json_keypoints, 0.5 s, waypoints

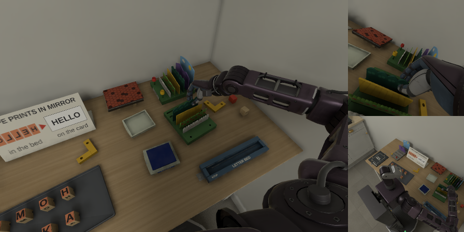R 499 -246 86, 5 31 -95, 99 8 7, 12, tips 13 27 104, 20 51 106, 5 52 105, -8 34 55, -19 33 49. Base. Camera 120 -30 553, 57 -22 -79, -36 -93 0
{"arm": {"points": [493.5, -282.9, 200.4, 483.0, -247.2, 85.2, 515.1, -244.7, 87.6], "thumb": [12.8, 26.8, 104.5], "index": [19.6, 51.4, 105.6], "middle": [5.1, 52.0, 105.2], "ring": [-8.5, 33.9, 55.1], "little": [-18.5, 33.3, 48.6]}, "base": [0.0, 0.0, 0.000]}

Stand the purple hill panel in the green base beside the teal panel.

{"arm": {"points": [508.3, -238.3, 238.3, 497.0, -198.2, 124.6, 529.5, -195.8, 126.9], "thumb": [12.9, 26.6, 104.5], "index": [20.1, 51.6, 105.6], "middle": [5.1, 51.6, 105.3], "ring": [-8.5, 34.0, 54.9], "little": [-17.6, 33.3, 49.8]}, "base": [0.0, 0.2, 0.000]}
